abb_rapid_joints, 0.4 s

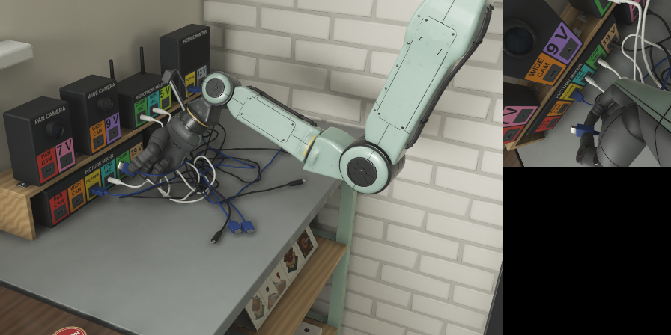R joints 6 11 97 28 -76 79, 674 95 97, 29 87 -39, 49 -49 -72, 0, tips 21 42 129, 25 66 132, 8 54 76, -14 52 67. Torso joints 693. Base. Camera -47 1004 707, 39 -80 -46, -90 -45 2
MoveAbsJ [5.6,11.1,96.7,27.8,-76.2,78.8], vmax, fine, tool0;
g_MoveTo 0.0;
Set_thumb [21.2,42.2,129.1];
Set_index [25.0,66.1,132.1];
Set_middle [8.4,54.3,76.0];
Set_ring [-13.8,52.0,67.3];
Set_torso [693.4];
Set_base [0.0,0.0,0.0];

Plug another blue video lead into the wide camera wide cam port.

MoveAbsJ [8.8,15.1,93.2,35.4,-83.5,94.8], vmax, fine, tool0;
Set_thumb [26.3,72.1,109.1];
Set_index [30.9,38.3,109.8];
Set_middle [8.4,53.9,76.7];
Set_ring [-13.8,51.9,67.9];
Set_base [-0.1,0.0,0.0];
